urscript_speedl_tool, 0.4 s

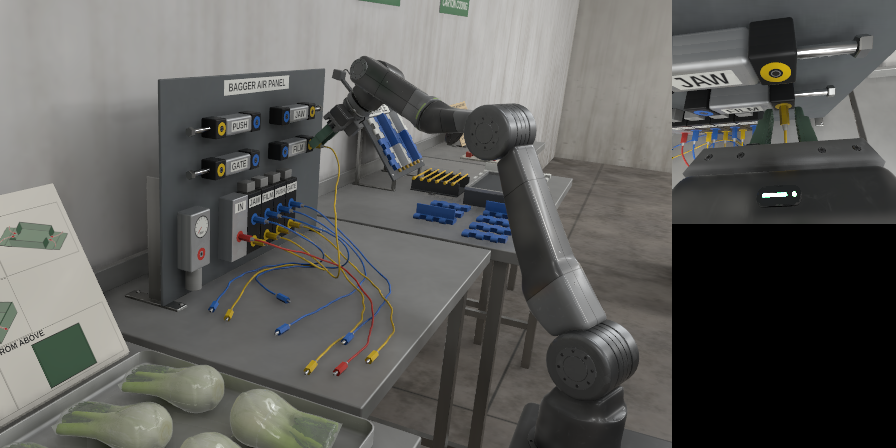R -26 274 1578, -64 71 29, 43 1 90, 30. Base. Camera 538, 2 29 96, 100 -6 0

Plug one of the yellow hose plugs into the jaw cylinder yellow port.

speedl(in_tool([-0.019, -0.088, -0.073, 0.27, 0.01, -0.28]), a=5)
rq_move(185)
set_base([0.000, 0.000, 0.000])
